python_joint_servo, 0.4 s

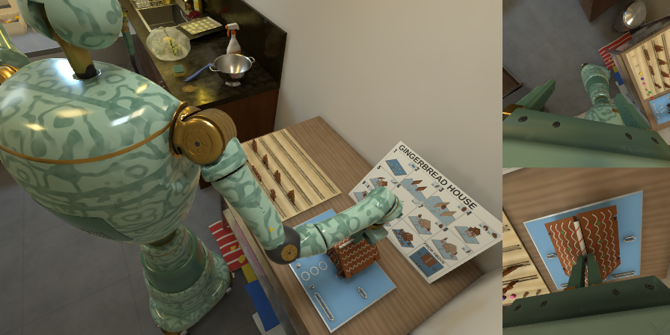R joints -25 37 59 84 85 -123 40, 115 -679 155, 0 0 -100, -71 -70 0, 7. L joints 136 51 -110 117 158 -112 99, 347 223 520, 0 0 -100, 0 -100 0, 110. Torso joints 533. Base. Camera -335 -433 942, 62 16 -77, 29 -96 3
right.servo_j([-0.436, 0.654, 1.023, 1.467, 1.482, -2.154, 0.698])
right.gripper.move(0.007)
left.servo_j([2.380, 0.882, -1.926, 2.041, 2.764, -1.960, 1.722])
left.gripper.move(0.110)
torso.move(0.533)
base.move(0.000, 0.000, 0.000)

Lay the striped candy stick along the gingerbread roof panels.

right.servo_j([-0.436, 0.655, 1.022, 1.466, 1.483, -2.154, 0.698])
right.gripper.move(0.020)
